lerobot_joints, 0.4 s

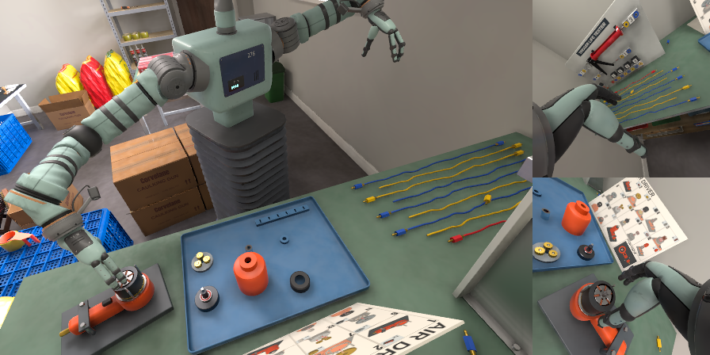R joints -12 69 32 86 107 -79 -3, 374 -621 140, 1 0 -100, 100 9 1, 69, tips 13 -2 105, 20 80 106, 5 80 105. L joints 92 85 -55 124 115 -102 94, 455 233 362, 0 0 -100, -100 0 0, 81, tips 13 10 103, 18 -89 104, 3 -90 105. Torso joints 252. Base. Camera 846 -544 609, -61 47 -64, 67 73 -10
{"right_j1.pos": -12.3, "right_j2.pos": 68.5, "right_j3.pos": 32.5, "right_j4.pos": 86.2, "right_j5.pos": 107.0, "right_j6.pos": -78.7, "right_j7.pos": -3.2, "right_grip.pos": 86, "right_thumb_x.pos": 12.7, "right_thumb_y.pos": -2.0, "right_thumb_z.pos": 104.9, "right_index_x.pos": 20.3, "right_index_y.pos": 79.9, "right_index_z.pos": 105.8, "right_middle_x.pos": 5.0, "right_middle_y.pos": 80.1, "right_middle_z.pos": 105.3, "left_j1.pos": 92.4, "left_j2.pos": 84.9, "left_j3.pos": -54.5, "left_j4.pos": 123.6, "left_j5.pos": 114.5, "left_j6.pos": -102.2, "left_j7.pos": 94.3, "left_grip.pos": 100, "left_thumb_x.pos": 12.7, "left_thumb_y.pos": 10.3, "left_thumb_z.pos": 103.3, "left_index_x.pos": 17.8, "left_index_y.pos": -89.1, "left_index_z.pos": 104.3, "left_middle_x.pos": 3.4, "left_middle_y.pos": -89.5, "left_middle_z.pos": 105.2, "t1.pos": 251.7, "forward.pos": 0.0, "left.pos": 0.0, "turn_left.pos": 0.0}

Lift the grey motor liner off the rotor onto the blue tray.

{"right_j1.pos": -5.6, "right_j2.pos": 68.8, "right_j3.pos": 29.3, "right_j4.pos": 76.6, "right_j5.pos": 118.8, "right_j6.pos": -88.1, "right_j7.pos": -21.2, "right_grip.pos": 87, "right_thumb_x.pos": 12.8, "right_thumb_y.pos": -2.3, "right_thumb_z.pos": 104.9, "right_index_x.pos": 20.2, "right_index_y.pos": 80.3, "right_index_z.pos": 105.7, "right_middle_x.pos": 4.9, "right_middle_y.pos": 80.6, "right_middle_z.pos": 105.3, "left_j1.pos": 92.4, "left_j2.pos": 84.9, "left_j3.pos": -54.5, "left_j4.pos": 123.6, "left_j5.pos": 114.5, "left_j6.pos": -102.2, "left_j7.pos": 94.3, "left_grip.pos": 100, "left_thumb_x.pos": 12.7, "left_thumb_y.pos": 10.3, "left_thumb_z.pos": 103.3, "left_index_x.pos": 17.8, "left_index_y.pos": -89.1, "left_index_z.pos": 104.3, "left_middle_x.pos": 3.4, "left_middle_y.pos": -89.5, "left_middle_z.pos": 105.2, "t1.pos": 251.7, "forward.pos": 0.1, "left.pos": 0.0, "turn_left.pos": 0.0}
